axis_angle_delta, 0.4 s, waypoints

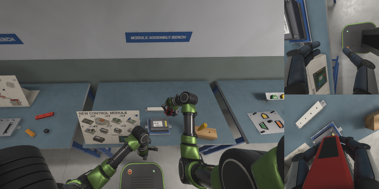R 485 -207 203, 0 -1 -100, -50 -87 1, 35, tips 0 -27 144, 12 24 146, -12 26 146. L 262 -43 107, 18 -26 -95, -96 17 -23, 58, tips 0 38 145, 12 -37 147, -12 -37 146. Base. Camera 105 -2 968, 58 -1 -82, -2 -100 0

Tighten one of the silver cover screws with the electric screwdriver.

right position: 0.1 -0.2 -0.6; rotation: 0.60 -0.53 -0.60 0.9; gripper: 2.0; thumb: 0.0 3.8 -1.9; index: 0.0 -3.3 -1.4; middle: 0.0 -3.3 -1.3
left gripper: 5.8; thumb: 0.0 0.0 0.0; index: 0.0 -0.1 0.0; middle: 0.0 -0.1 0.0
base: 0.0 0.0 0.0
